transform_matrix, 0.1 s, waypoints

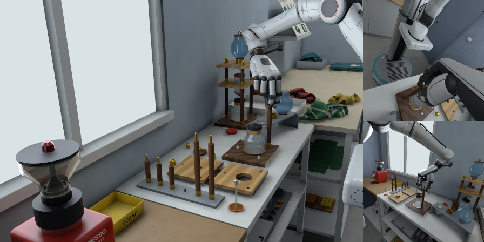R 518 -234 212, 0 0 -100, -64 77 0, 10, tips 22 49 176, 35 81 178, 8 79 177, -15 61 80, -32 60 72. Base. Camera 121 1099 593, 50 -81 -31, -86 -51 -5
matrix: -0.770 -0.638 0.002 0.518 -0.638 0.770 -0.001 -0.234 -0.001 -0.002 -1.000 0.212; gripper: 0.010; thumb: 0.022 0.049 0.176; index: 0.035 0.081 0.178; middle: 0.008 0.079 0.177; ring: -0.015 0.061 0.080; little: -0.032 0.060 0.072
base: 0.000 0.000 0.000

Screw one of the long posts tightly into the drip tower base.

matrix: -0.674 -0.739 0.001 0.518 -0.739 0.674 0.000 -0.234 -0.001 -0.001 -1.000 0.213; gripper: 0.020; thumb: 0.022 0.043 0.176; index: 0.035 0.088 0.178; middle: 0.008 0.088 0.178; ring: -0.015 0.059 0.083; little: -0.031 0.058 0.075
